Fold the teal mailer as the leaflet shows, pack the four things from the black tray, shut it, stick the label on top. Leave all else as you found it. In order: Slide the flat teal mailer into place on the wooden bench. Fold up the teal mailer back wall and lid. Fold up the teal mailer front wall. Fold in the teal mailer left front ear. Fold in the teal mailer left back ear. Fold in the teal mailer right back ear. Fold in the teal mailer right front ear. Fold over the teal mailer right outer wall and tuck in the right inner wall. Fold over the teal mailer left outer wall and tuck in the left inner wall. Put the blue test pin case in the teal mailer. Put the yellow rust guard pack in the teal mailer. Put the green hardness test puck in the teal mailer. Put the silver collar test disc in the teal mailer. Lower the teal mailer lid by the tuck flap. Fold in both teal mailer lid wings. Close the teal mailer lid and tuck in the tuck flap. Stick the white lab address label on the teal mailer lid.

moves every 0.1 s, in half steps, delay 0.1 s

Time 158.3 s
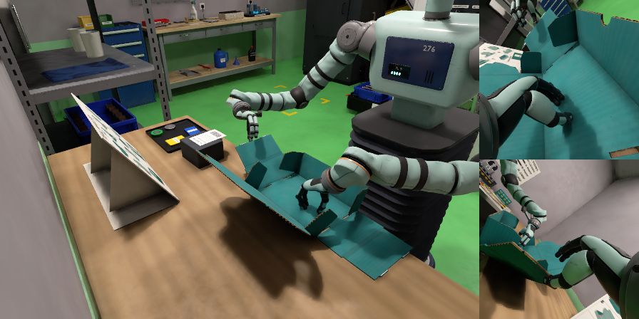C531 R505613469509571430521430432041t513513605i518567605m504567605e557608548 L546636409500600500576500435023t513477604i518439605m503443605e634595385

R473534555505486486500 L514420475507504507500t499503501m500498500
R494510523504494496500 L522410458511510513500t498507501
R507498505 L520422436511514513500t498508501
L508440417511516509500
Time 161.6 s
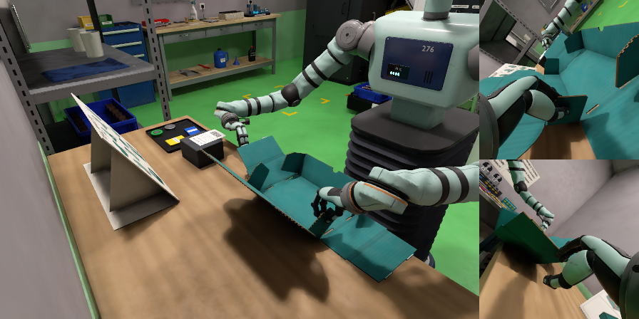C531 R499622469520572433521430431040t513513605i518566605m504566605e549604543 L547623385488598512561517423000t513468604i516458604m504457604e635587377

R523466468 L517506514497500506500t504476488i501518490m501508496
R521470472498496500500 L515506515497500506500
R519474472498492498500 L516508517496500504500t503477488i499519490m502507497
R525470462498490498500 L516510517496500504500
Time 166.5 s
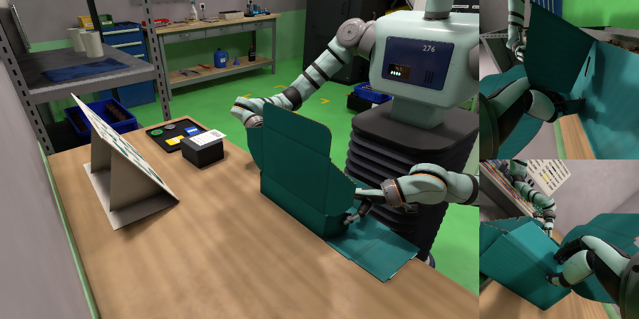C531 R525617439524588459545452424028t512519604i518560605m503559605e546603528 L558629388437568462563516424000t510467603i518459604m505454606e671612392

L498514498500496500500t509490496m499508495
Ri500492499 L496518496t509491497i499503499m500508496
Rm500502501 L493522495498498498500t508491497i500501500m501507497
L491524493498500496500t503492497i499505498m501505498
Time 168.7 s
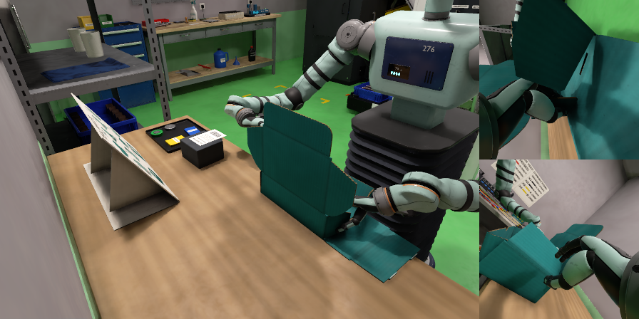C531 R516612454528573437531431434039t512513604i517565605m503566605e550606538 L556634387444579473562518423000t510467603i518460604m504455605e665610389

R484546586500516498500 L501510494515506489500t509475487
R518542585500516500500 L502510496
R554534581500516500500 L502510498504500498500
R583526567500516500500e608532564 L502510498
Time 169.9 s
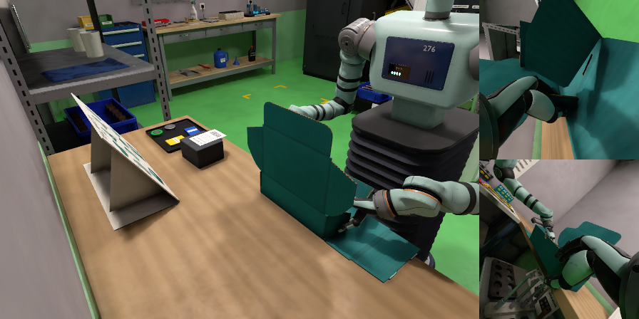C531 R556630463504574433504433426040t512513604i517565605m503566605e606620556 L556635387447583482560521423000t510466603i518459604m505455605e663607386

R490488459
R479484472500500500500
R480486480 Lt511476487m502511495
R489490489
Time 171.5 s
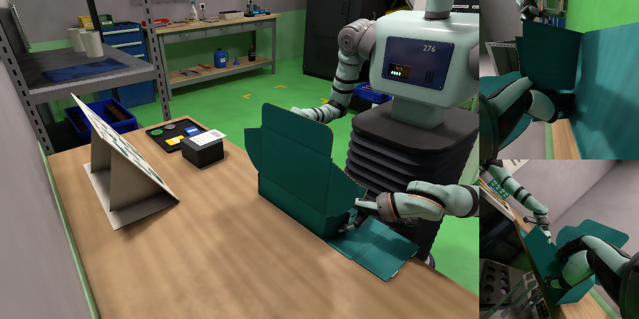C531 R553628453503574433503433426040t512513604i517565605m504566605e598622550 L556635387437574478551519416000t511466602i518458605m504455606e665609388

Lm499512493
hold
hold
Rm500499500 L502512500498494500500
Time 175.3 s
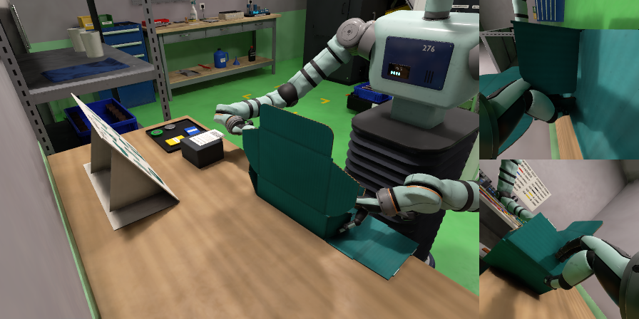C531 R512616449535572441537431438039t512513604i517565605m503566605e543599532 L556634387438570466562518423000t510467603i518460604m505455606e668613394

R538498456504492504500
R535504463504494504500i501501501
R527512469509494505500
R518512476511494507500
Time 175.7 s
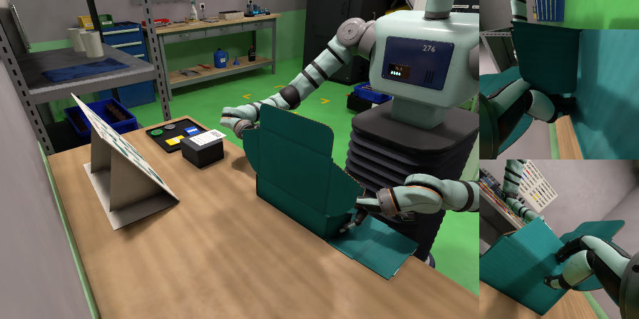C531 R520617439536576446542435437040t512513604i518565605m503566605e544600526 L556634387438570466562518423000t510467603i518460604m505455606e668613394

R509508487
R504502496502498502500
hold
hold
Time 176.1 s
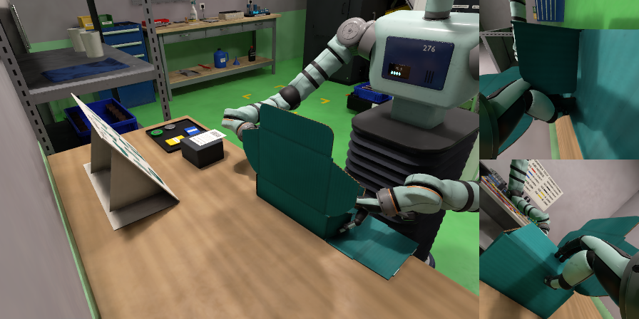C531 R522618437536579450546438436040t512513604i518566606m503566605e544600524 L556634387438570466562518423000t510468603i518460604m505455606e668613394

R502502498511500509500t500502501i500497500m500498501
R504506496524500516500t500505500i500494499m500496500
R501508494526500518500m500495500
R502512496526500518500t500504500i500496500m500495500
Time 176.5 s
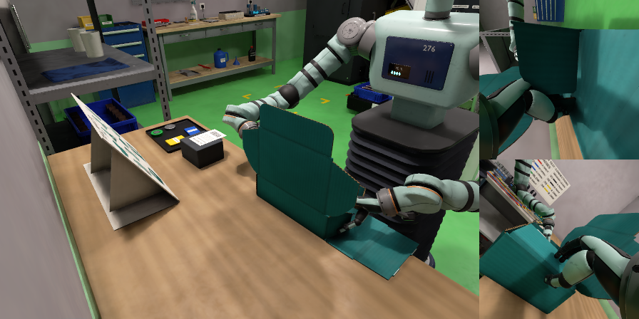C531 R522619437529586459550450430035t512516605i518563605m503565605e542598524 L556634387438570466562518423000t510467603i518460604m505455606e668613394

R500518498524500518500t501503500i499498500m500499500
R500520498522500516500t501506499i499496499m500498499
R502524498522500516500t501506499i500495499m500497499
R502526498518500518500
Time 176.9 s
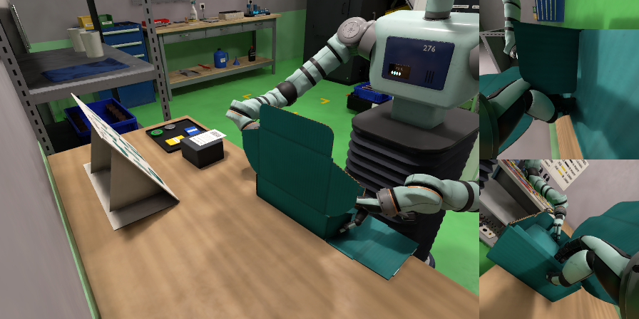C531 R522624436517595475556470423027t513521604i518559605m503562605e540595523 L556634387438570466562518423000t510468603i518460604m505455606e668613394

R504520498510500523500
R506516499503500528500t500503499i500497500m500498500
R506516499497500530500t500505499i499496500
R506516501495500533500t500506499i499495499m500498500
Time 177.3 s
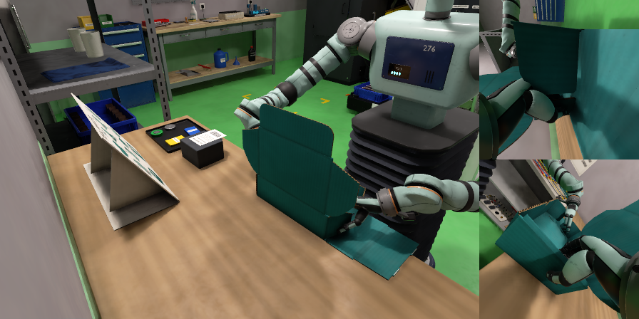C531 R522628436499598481560485421023t513523604i518557605m503559604e540596524 L556634387438570466562518423000t510468603i518460604m505455606e668613394

R506514499495500533500i500496499
R506514499495498533500t501503500i500498500
R506516499493498533500t501501500i500500501m500501500
R504514500493500531500t501500500i500501500
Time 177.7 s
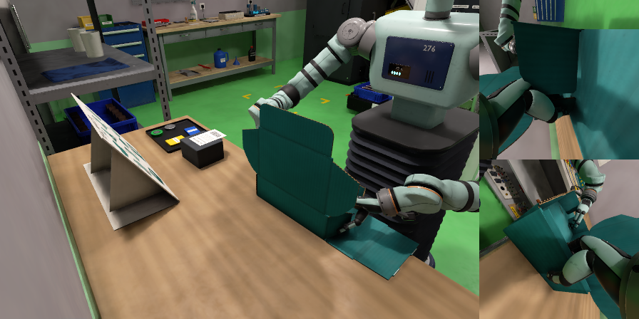C531 R522631436474594477562498422022t512523604i517557605m503558604e543600528 L556634387438570466562518423000t510467603i518460604m505455606e668613394

R502508500496500518500t501500500m500501501
Ri500499500
R500502500t501500500m500501500
Ri500499500
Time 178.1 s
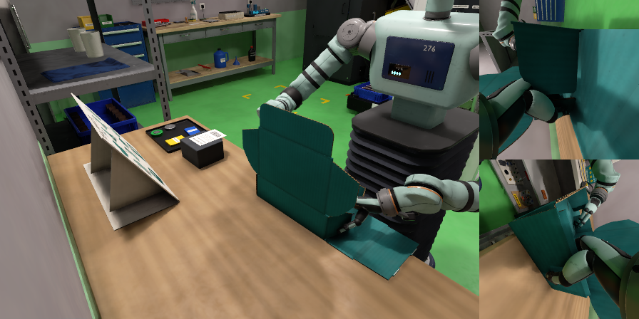C531 R522633436464590475562503422025t513521604i517559605m503559605e546603530 L556634387438570466562518423000t510468603i518460604m505455606e668613394

Rt500503500i500497500m500499500 Lt507474486i498516491m500511493
Rt501513497i500491498m500496499 Lt507473485m500512492
R498500502t502521493i500486496m500493498 L498506502t507472485i498517490m498512493
Rt502521493i500486496
R500498502496500496500t502521493i499485496m500495499
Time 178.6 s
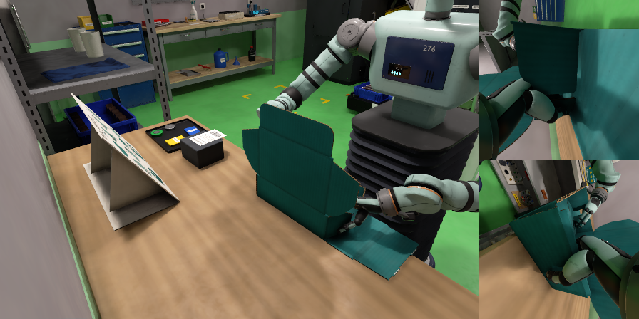C531 R522633436464590475562503422020t513524604i518557605m503556604e546603530 L556634387438570466562518423000t510467603i518460604m504455606e668613394

R500496504491500495500t502521493i499485495 L498504502
R498496504491500493500t503522492i499484495m501495499
R498498504489500491500t504523492i500482494m501493498
R498498504489500491500t504523491i500481493m500492497
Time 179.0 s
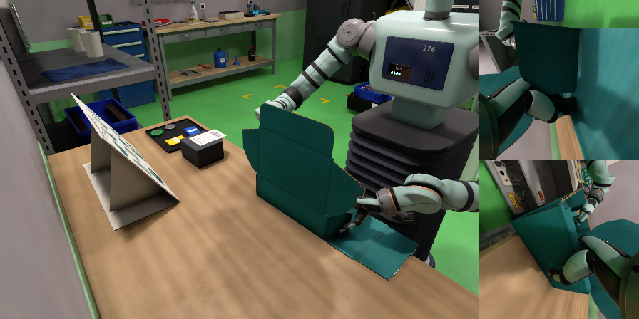C531 R522633437467590471562498422015t512527603i517555605m503555604e547603532 L556634387437570465562518423000t510468603i518460604m508456605e668613394

R498496504489500493500t504524490i499481492m500491497
R498498504489498493500
R498500502t505524489i498479491m500490496
R498500502500500500500
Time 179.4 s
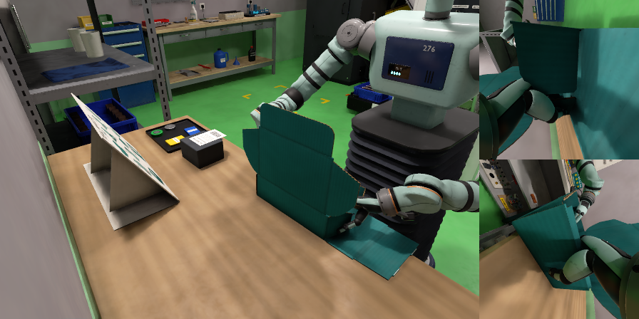C531 R521633437473589464562488423013t512529603i517554605m503555605e549605534 L556634387437570465562518423000t510468603i518460604m507456605e668613394

R500500502504500504500t506525488i501479491
R500502500507500505500
hold
hold
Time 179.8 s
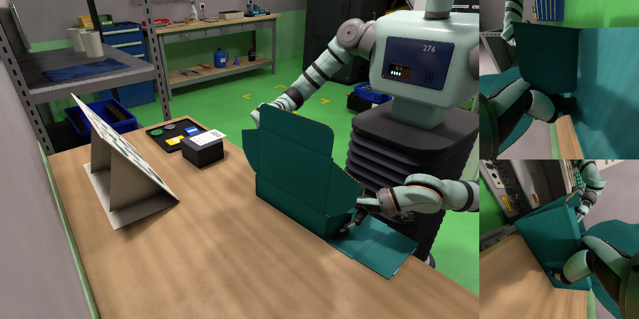C531 R521634437471589466562491422009t510531602i513552604m503553604e548604533 L556634387437570465562517424000t510468603i518460604m507456605e668613394

Rt505518493i503484494m501493497
R502500500502500502500t502506498i502495499m500498499
R504496498509500505500t500499500i499500500m500501500
R506494495513502511500t500499500i499501500 Lt508472484m497512493
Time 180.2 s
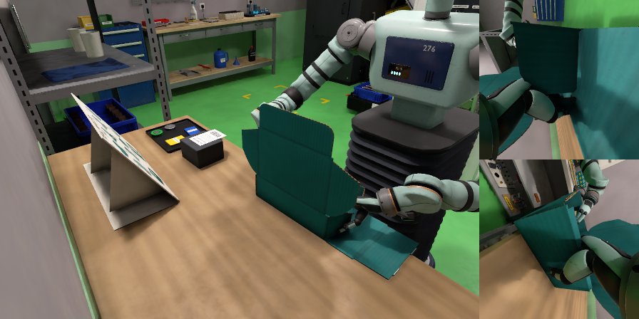C531 R521634437469590468563494422011t510529603i514553605m503553605e548604533 L556634387437570465562517424000t510468603i518460604m507456605e668613394

R505494493515502513500t500499500i499502500m500502500e492496483
R505492493515500513500
R504494498511500507500t501502499 L498504500m501510494
R502494500t501504499i499499499
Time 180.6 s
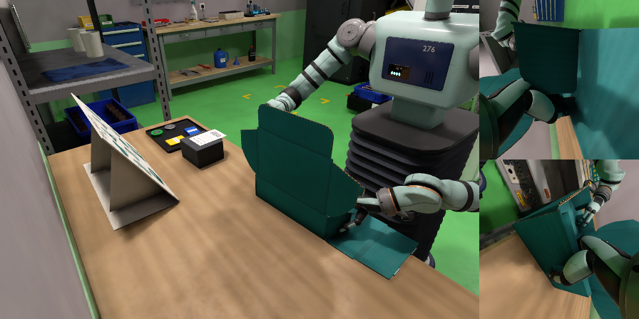C531 R522633436461589478562508422019t510525604i513556605m502556605e546602530 L556634387438570466562517423000t510468603i517460604m502456606e668613394

Rt501505498
hold
Rt501506498
hold
R502498500498500500500t503497501i505503501m501496500
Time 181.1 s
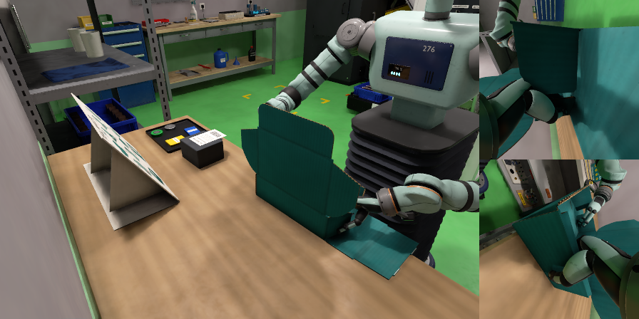C531 R522632436461590479562508422018t510525603i513555604m502556605e545602530 L556634387437570465562517423000t510467603i518460604m504455605e668613394

R502498500496500498500
R500498500493500495500t502497501m501498500
R498498502493500495500t501512498i501493499m500498499
R498498504491500493500t502524493i500485496m500493497
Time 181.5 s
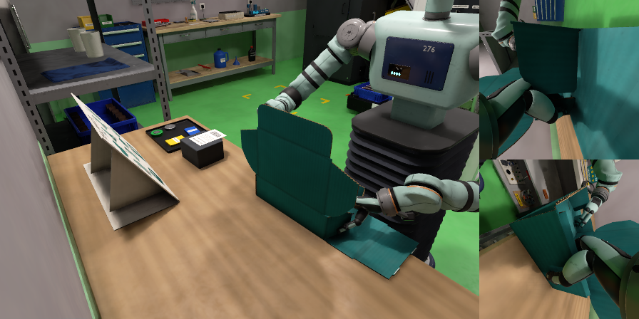C531 R522632436463590475562504422022t513522604i517558605m503555605e546602530 L556634387437570465562517423000t510467603i518460604m504455605e668613394

R498498504489500493500t504531486i500480492m501489495
R500498502489500493500t504528487
R500498502489500491500t505528487i499484493m501490496
R502496502489500491500t504526488m500490496 Lt507472485
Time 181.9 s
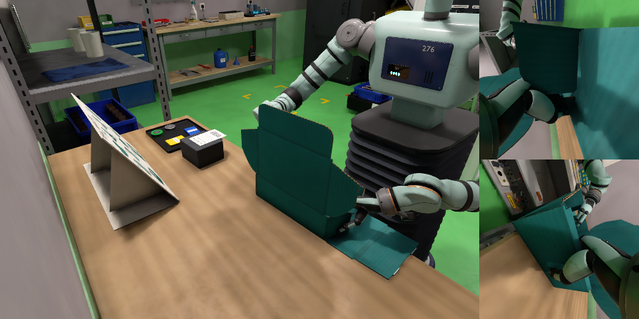C531 R521633437468590469562495422009t512530603i519551604m504551604e547604532 L556634387437570465562517423000t510467603i518460604m504455605e668613394

R502498502489498493500
R500500502493498495500t505525488
R502500500498500496500m500489495
R502502500500500500500
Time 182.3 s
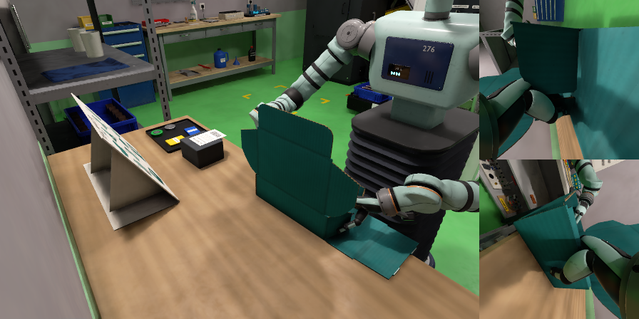C531 R521633437473589464562488423007t511531602i517551604m504552605e548605534 L556634387437570465562517423000t510467603i518460604m504455605e668613394

R502504500504500504500
R502502498507500505500
R502502498
Rt506523489
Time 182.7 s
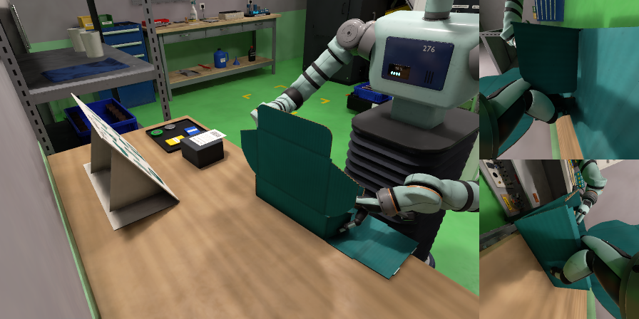C531 R521633437470589466562492422007t511532602i517550604m504551605e548604533 L556634387437570465562517423000t510467603i518460604m504455605e668613394

R502502500
hold
hold
R502504500504500502500
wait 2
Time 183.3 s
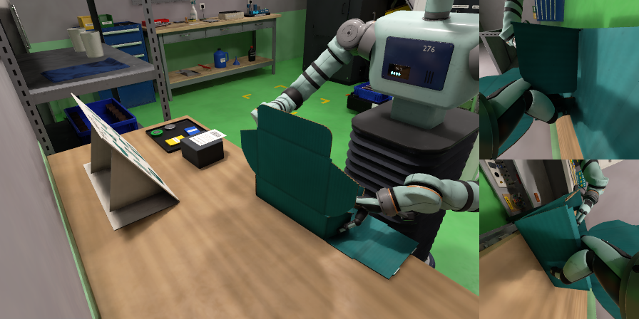C531 R521633437469589468562493422006t511532602i517550604m504551604e548604533 L556634387437570465562517423000t510467603i518460604m504455605e668613394

R502504500498500498500
R502502500496500496500
R502502500496500496500
Rt507523489
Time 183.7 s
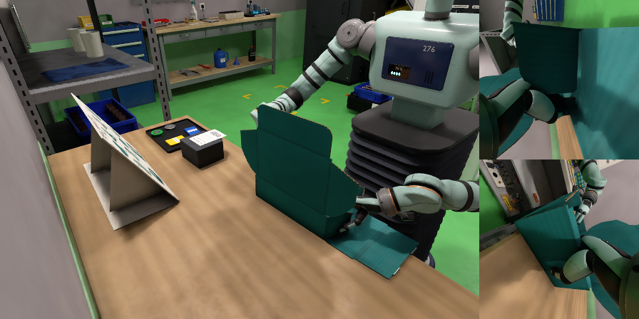C531 R521633437471589466562491422006t511532602i517550604m504551604e548604533 L556634387437570465562517423000t510467603i518460604m504455605e668613394

R502502500500500498500
hold
hold
R504502498504500504500t507519492i500488495m500490495 L498504500t506476488i498515492m500509496
R504504498511500507500t507516494i500490496m500491496 Lt506478490i499513493m500508496
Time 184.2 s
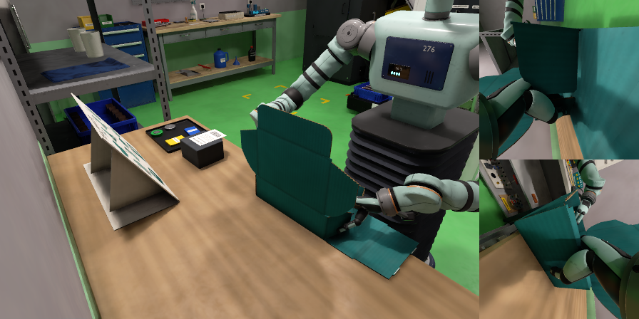C531 R521634437471589465562490422006t511532602i517550604m504551604e548604534 L556634387437570465562517423000t510467603i518460604m504455605e668613394

R502508500509500505500t507514495i500491497m500492497 L498502500t505480492i499512494m500507497
R502514500504500504500t506513495i500492497m500493497 Lt505482493i499511495
R502518500t506512495i500493497m500494497 Lt505482493m500506497
R502522502t506512496i500494498m500495498 L496502500t505483493i501510495
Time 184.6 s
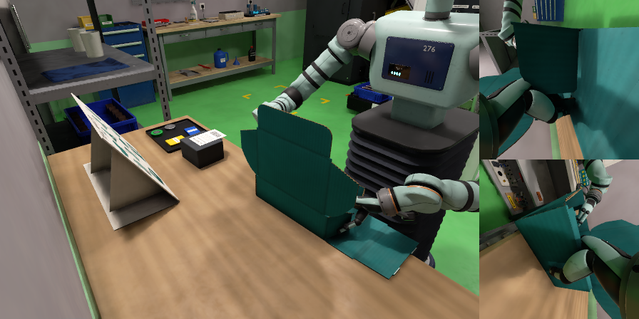C531 R521634437467589470562496422007t512531603i518549604m503550604e547604533 L556634387437570465562517423000t510468603i516460604m504455606e668613394

R500524502i500496499m500497499
R500524502t502513496m501499500 Lt505483493
Rt502512496 Lt505483494i502509496m500505498
R500522502
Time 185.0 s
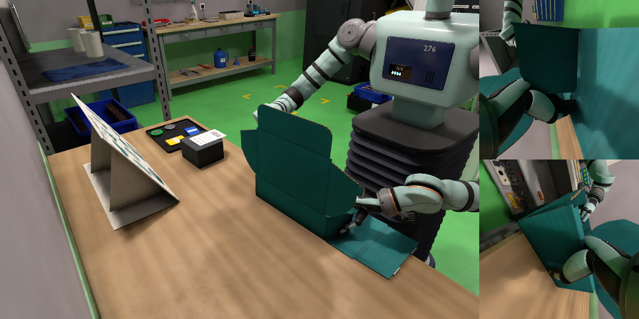C531 R521635437467590470562497422005t512530603i518547603m503548603e548604532 L556634387437570465562517423000t509469603i515460604m504455606e668613394

hold
L496502500t504484494i499507496
R498500500500500500500
hold
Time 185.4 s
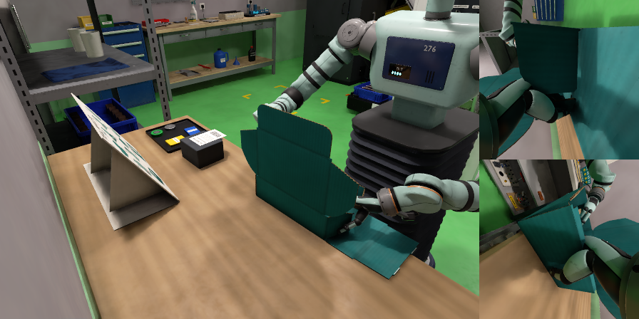C531 R521635437468590472562497421005t511530603i518547603m504549603e547604532 L556634387437569465562517423000t510468603i518460604m504455606e668613394

Rt503513496i499494498m500496499
hold
R500498500500500500500
hold
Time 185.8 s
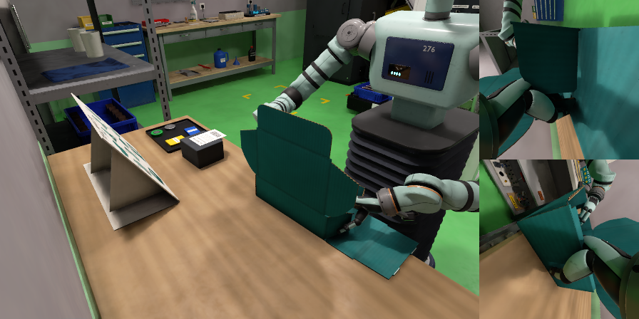C531 R521635437468590472561498421005t511531603i517548603m504549604e547603532 L556634387437569465562517423000t510468603i517460604m504455606e668613394

R500498500t502514495i500493498m500495498
R502498502
Rt502513496
R502506500498498500500t501506498i500497499m500498499
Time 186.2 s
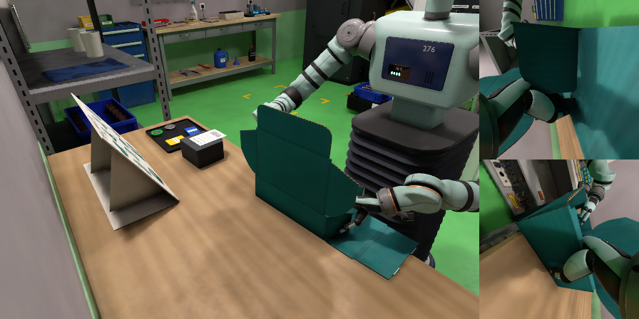C531 R521635437468591473561498421005t511531603i517548604m504549604e547603532 L556634387437569465562517423000t510468603i517460604m504455606e668613394

R502520500496498502500t501500500i500500499m500501500 L498500500
R502524502498498502500t500499500i500502500
Ri500503500m500503500
Rt501500499i500503500m500503500
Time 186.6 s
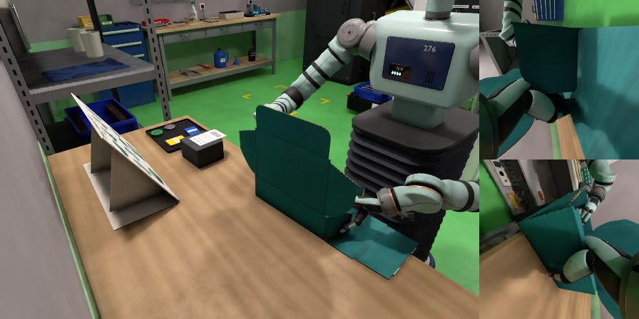C531 R521636437468590472562498421009t510527604i517549604m504550604e547604532 L556634386437569465562517423000t510468603i517460604m504455606e668613394

R496518504496498502500
Ri499500500
Rt502502499i500499500
hold
L496500502
R496518502t501503500 Li499507497m500506497
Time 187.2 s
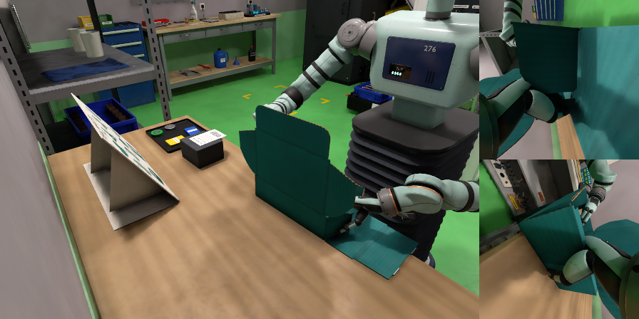C531 R521636437468591472562498422012t511526603i517550603m504552604e547603532 L556634386437569464562517423000t510468603i517460604m504455606e668613394

Rt501503500
Rt501504500 L496498500
Li500508496
hold
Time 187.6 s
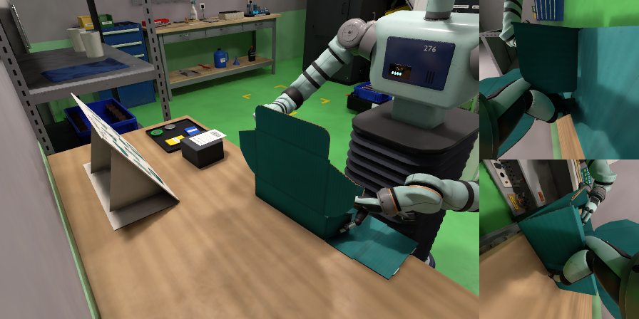C531 R521636437468591472562498422012t511527604i517550603m504552604e547603532 L556634386437569465562517423000t510468603i517459604m504455606e668613394

hold
R498520504t502500501i500502502m499499501
Rt502499501i500501502m499497501 Li498507497
Rt502499500i500499501
Ri500496500m500495500 L496498500
R496520504i500495500m500495500
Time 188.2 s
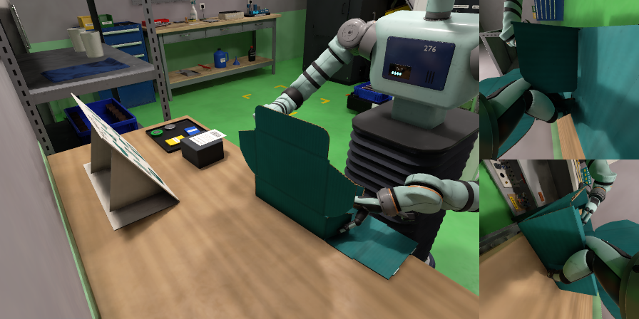C531 R522636437468591472562497422013t512525605i517551605m503550605e547603532 L556634386437569464562517423000t510468603i517459604m504454606e668613394

Ri500495500m500495500
Ri500495500m501500500
Ri500497500m500499499
Rt501508498i500495497m500497498
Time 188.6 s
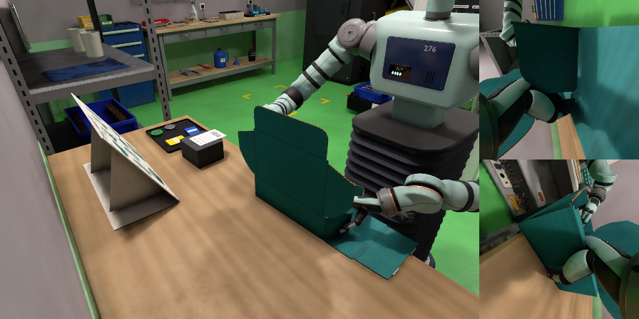C531 R522636437469591472562497422009t512524604i517546606m503547606e547603532 L556634386437569464562517423000t510468603i516459604m504454606e668613394

Rt502515496i499492496m500494498
Rt502518494i499489494m501494497
Ri499490495 L496498502
R494520505t502517494m501494497
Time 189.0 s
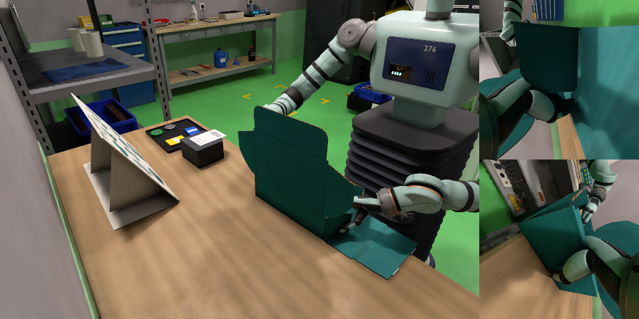C531 R522636437468591472562498422006t512526604i517545605m504546605e547604532 L556634386437569464562517423000t510468603i516459604m504454606e668613394

R496522504i500490496
L496496500
hold
hold
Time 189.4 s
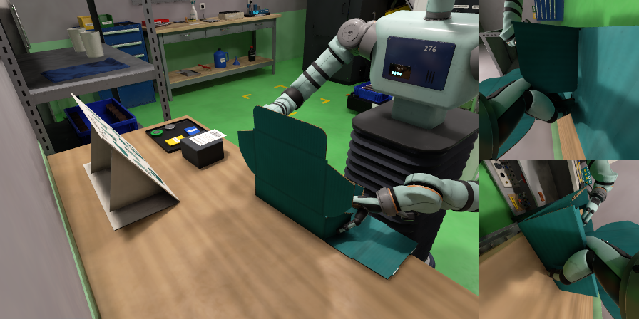C531 R522636437468591472562498421006t512526604i517545605m504545605e547603532 L556633386437569464562517423000t510468603i516459604m504454606e668613394

R498500502500500500500
hold
R498502500
Rt502517494 Lt503485494m500507496
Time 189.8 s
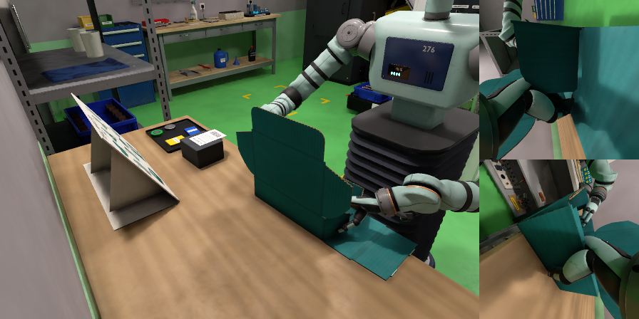C531 R521636437469591474562498421005t512527604i518543604m504544604e546603531 L555634386437569464562517423000t509468603i516459604m504454606e668613394

hold
R502496502500500500500
hold
hold
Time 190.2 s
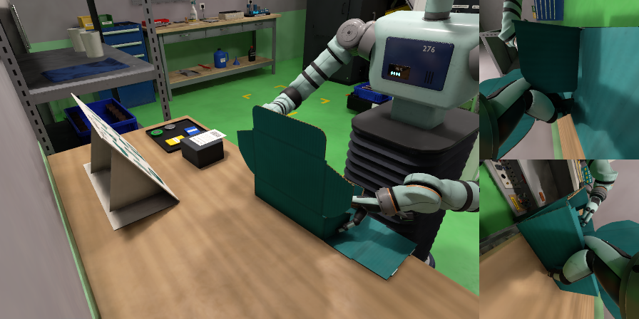C531 R521636437469591474561499421005t512527604i518543604m504544604e546603532 L555633386437569464562517423000t509468603i516459604m504455606e668613394

hold
Ri499492496m500496498
R500508502496498502500t501508498i500496498m500498499
R498520504494498503500t500499500i501500500m500501500
R499522506494498503500i500501500
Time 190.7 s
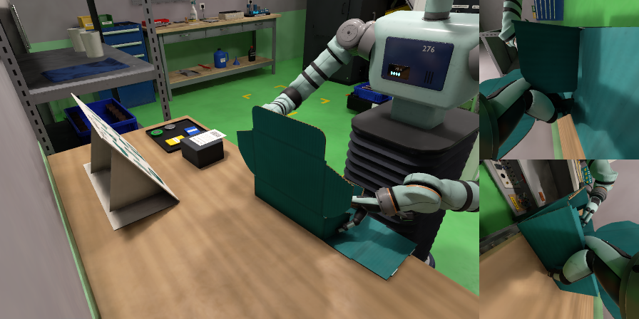C531 R521636437468591473562498421005t512526604i517543604m504544604e547603532 L555633386437569464562517423000t509468603i516459604m504455606e668613394

R499522506t500499500i500502500m500502500
Rt500499500i500503500m500503500
Rt501498500i500505501m500504500
Rt501497499i500507501m500504500
